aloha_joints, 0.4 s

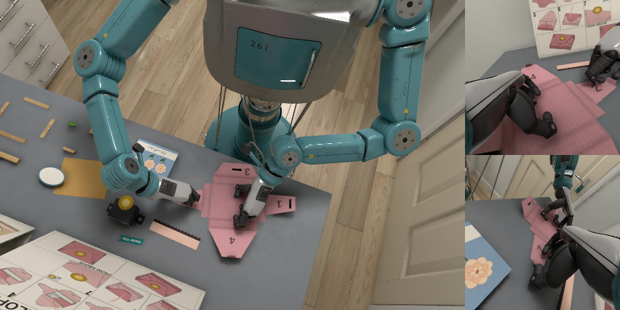R joints 52 39 -56 81 94 -67 -67, 483 -172 823, 0 5 -100, -1 100 5, 15, tips 16 23 106, 18 62 105, 6 44 72. L joints 46 23 -75 103 7 -61 99, 472 -26 819, 6 -50 -86, -99 -12 0, 28, tips 17 -17 106, 16 -77 107, 6 -44 74. Torso joints 310. Base. Camera 718 -29 1733, -40 -3 -92, -19 98 5
[0.808, 0.398, -1.306, 1.792, 0.125, -1.070, 1.725, 0.29, 0.017, -0.017, 0.106, 0.016, -0.077, 0.107, 0.006, -0.044, 0.074, 0.914, 0.686, -0.980, 1.406, 1.634, -1.175, -1.173, 0.15, 0.016, 0.023, 0.106, 0.018, 0.062, 0.105, 0.006, 0.044, 0.072, 0.310, 0.000, 0.000, 0.000]

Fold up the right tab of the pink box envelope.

[0.796, 0.388, -1.314, 1.771, 0.105, -1.061, 1.732, 0.31, 0.015, -0.014, 0.105, 0.015, -0.077, 0.108, 0.006, -0.043, 0.074, 0.868, 0.770, -0.961, 1.561, 1.533, -1.044, -0.871, 0.30, 0.016, 0.016, 0.106, 0.016, 0.078, 0.107, 0.006, 0.044, 0.074, 0.309, 0.000, 0.000, 0.000]
